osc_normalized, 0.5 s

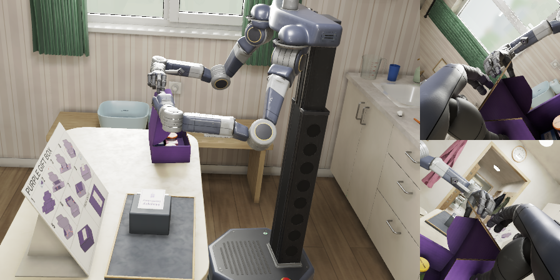R 499 -80 1047, 9 72 -68, 1 69 73, 77, tips 15 1 125, 24 93 125, 6 93 126, -10 40 65, -21 39 59. L 495 88 1046, 11 -72 -69, -3 69 -72, 73, tips 13 -1 124, 23 -91 126, 6 -87 125, -10 -42 60, -22 -41 54. Base. Camera 636 1798 1747, -17 -89 -43, -99 15 7

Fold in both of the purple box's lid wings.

[0.083, -0.024, -0.006, 0.043, 0.343, -0.341, -0.51, 0.000, 0.000, 0.000, 0.000, 0.000, 0.000, 0.000, 0.000, 0.000, 0.000, 0.000, 0.000, 0.000, 0.000, 0.000, 0.086, 0.025, -0.002, -0.062, 0.337, 0.333, -0.61, 0.005, 0.028, -0.003, -0.002, -0.010, 0.000, 0.000, -0.033, 0.000, 0.000, 0.007, 0.026, 0.000, 0.006, 0.022, 0.000, 0.000, 0.000]
